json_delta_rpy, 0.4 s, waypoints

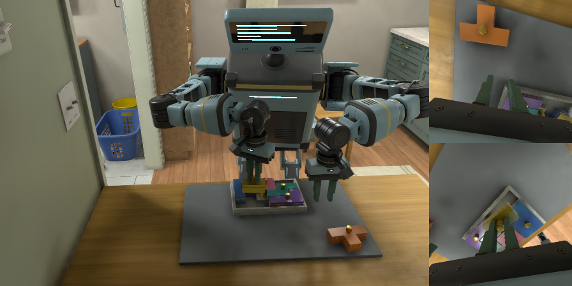R 494 -47 136, 0 1 -100, -40 -91 -1, 14. L 532 158 109, 0 0 -100, 20 -98 0, 28. Base. Camera 1399 -6 737, -87 -15 -47, -16 99 -3

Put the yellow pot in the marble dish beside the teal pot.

{"right": {"position": {"x": -122.7, "y": 96.1, "z": -8.6}, "rotation": {"roll": 0.1, "pitch": 0.4, "yaw": 6.1}, "grip": 0.00}, "left": {"position": {"x": 65.0, "y": 66.5, "z": -17.3}, "rotation": {"roll": -0.1, "pitch": -0.4, "yaw": -1.6}}, "base": {"forward": -0.2, "left": 0.1, "turn_left": 0.0}}
